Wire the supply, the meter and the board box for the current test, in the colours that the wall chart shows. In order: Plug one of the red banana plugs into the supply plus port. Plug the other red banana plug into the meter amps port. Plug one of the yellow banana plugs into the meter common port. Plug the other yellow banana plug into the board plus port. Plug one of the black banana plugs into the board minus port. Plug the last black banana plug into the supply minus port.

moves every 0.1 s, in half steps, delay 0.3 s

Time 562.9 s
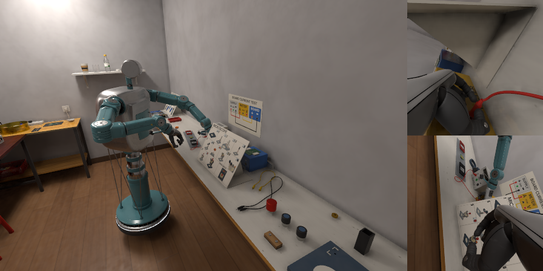C521 R460621524530594484547500588008t517530607i518563608m506544574e378572469 L526663609532593515458500591010t518473606i518440609m507456563e456579664

Li501505500
Lt501496499i501503498
Lt501488496i502509494m500500497
Lt502481492i503513490
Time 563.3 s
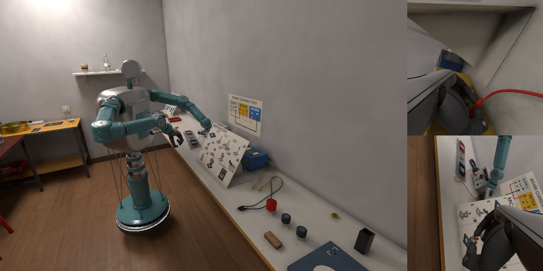C521 R460621524530594484547500588008t517530607i518563608m506544574e378572469 L526663609532593515458500591005t517471606i519445608m507457574e455579664

Lt502482491i503515489m500500497
Lt502482490i504517488m500500497
Lm500500497
Li504518487m500500497
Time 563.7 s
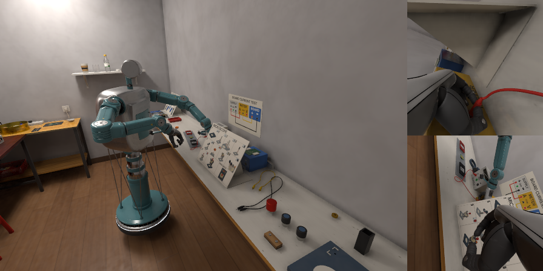C521 R460621524530594484547500588008t517530607i518563608m506544574e378572469 L526663610532593515458500591001t518467606i519446608m507457572e455579664

Lm500500497
L502500501
L505500503m500500497
L507498504
L512498505t501483490m500500497
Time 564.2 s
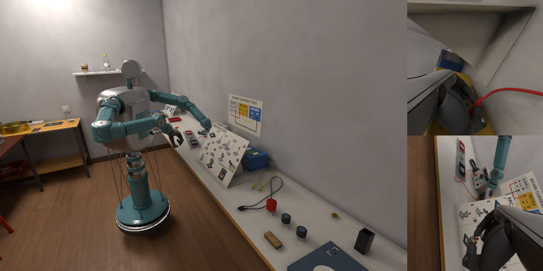C521 R460621524530594484547500588008t517530607i518563608m506544574e378572469 L526663610532594515458500591000t518466607i519446609m507457568e455579664

L514496509
L515494513
L518494514i504517487m500499499
hold
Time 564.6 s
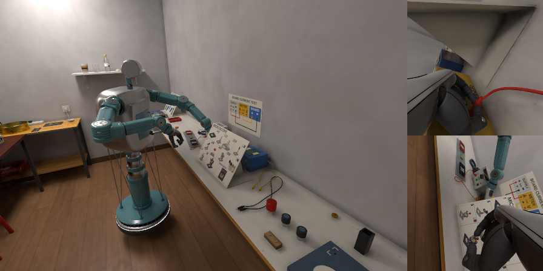C521 R460621524530594484547500588008t517530607i518563608m506544574e378572469 L526663610532594515458500591000t519466606i519446608m507456565e455580664

L517496512
L517498512
L517500512
L517502512
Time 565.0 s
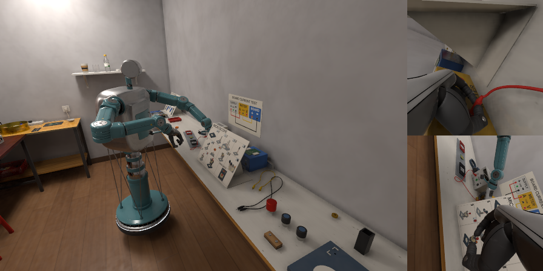C521 R460621523530594484547500588008t517530607i518563608m506544574e378572469 L527662610532594514458500591000t520466606i519446608m507456563e455581664

L517500512
L516496515
L516494517
hold
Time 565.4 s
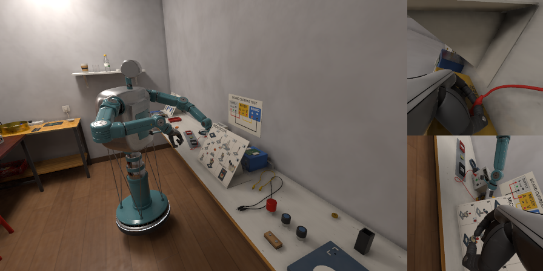C521 R460620523530594484547500588008t517530607i518563608m506544574e378572469 L527663609532594514459500591000t520466606i519446608m507456563e455582663

L512494516
L505496511
L499498506
L497500503
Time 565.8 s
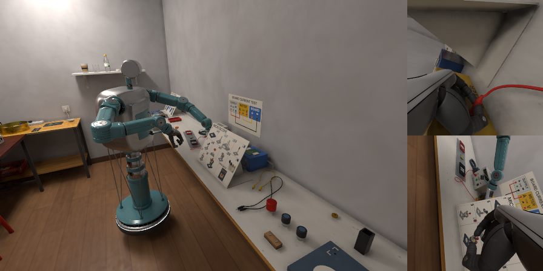C521 R460621523530594484547500588008t517530607i518563608m506544574e378572469 L527663609532594514459500591000t520466606i519446608m507456563e455582663

L495500503
L497500503
hold
hold
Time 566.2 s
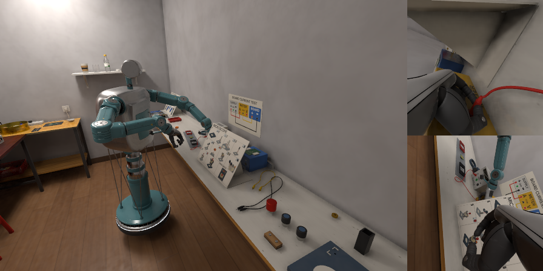C521 R460621524530594484547500588008t517530607i518563608m506544574e378572469 L527663609532593515458500591000t519466606i519446609m507456563e455580664

L500498500t503483490
hold
L502498500
L505498503
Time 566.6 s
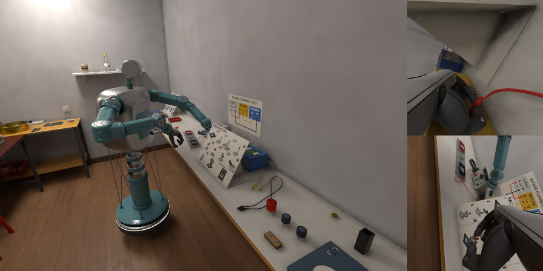C521 R460621524530594484547500588008t517530607i518563608m506544574e378572469 L526663610532593515458500591000t518466606i519445609m507456563e455580664

L507496504
L510496508
L513494511
L516492515
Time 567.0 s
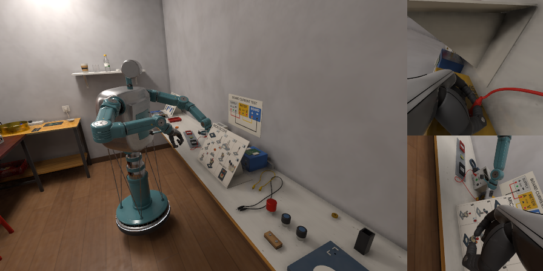C521 R460621524530594484547500588008t517530607i518563608m506544574e378572469 L527663609532594515458500591000t518466606i519446609m507456563e455580664

L516492517
L516494515
L516498515
L516502515
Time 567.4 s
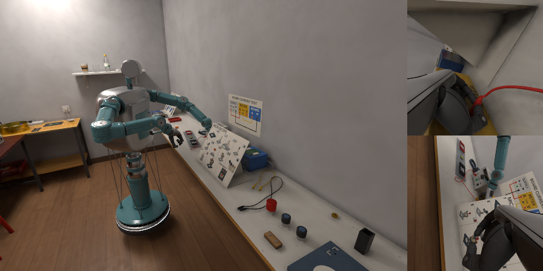C521 R460621523530594484547500588008t517530607i518563608m506544574e378572469 L527662609532594514458500591000t520466606i519445609m507456563e455581664

L515502513
L517502510
L517498510
L515494513
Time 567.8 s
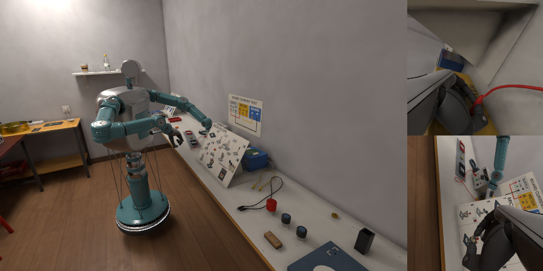C521 R460621523530594484547500588008t517530607i518563608m506544574e378572469 L528662610532594514459500591000t521466606i519446608m507456563e455582663

hold
L513492513
L506494509
L499498504
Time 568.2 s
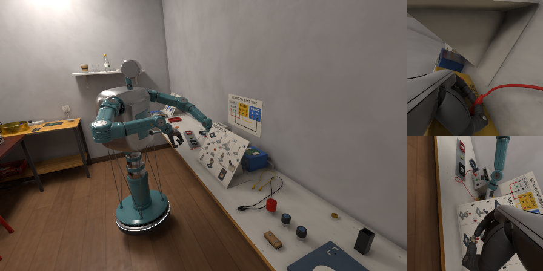C521 R460621523530594484547500588008t517530607i518563608m506544574e378572469 L528663610532594514459500591000t521466606i519446608m507456563e455583663

L494498501
L491500498e504484499
hold
hold
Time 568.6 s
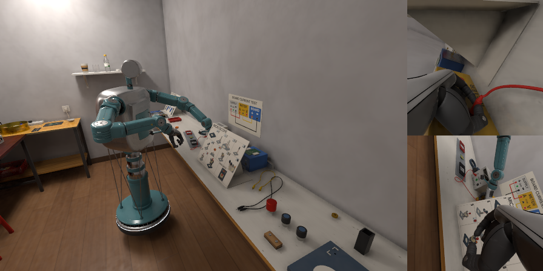C521 R460621524530594484547500588008t517530607i518563608m506544574e378572469 L528662610532593515458500591000t520466606i519446609m507456563e455581664

hold
L500500500
L505500503
L509498504
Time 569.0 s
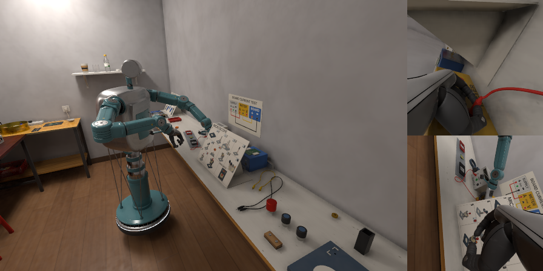C521 R461621524530594484547500588008t517530607i518563608m506544574e378572469 L527662610532593515458500591000t518466606i519445609m507456563e455580664

L509498504
L505498503
L500498502
hold
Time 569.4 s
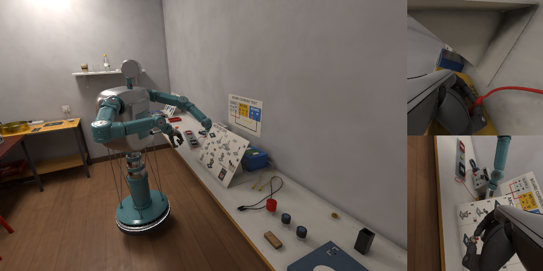C521 R460621523530594484547500588008t517530607i518563608m506544574e378572469 L527663610532594515458500591000t519466606i519445609m507456563e455581663

L500498500
hold
hold
hold
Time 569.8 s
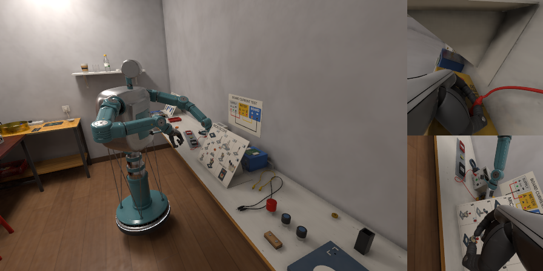C521 R460621524530594484547500588008t517530607i518563608m506544574e378572469 L527662610532594515458500591000t519466606i519445609m507456563e455580663

hold
L500498502
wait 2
L500494500t501491495i502510494
L500486498t501500500i500501500
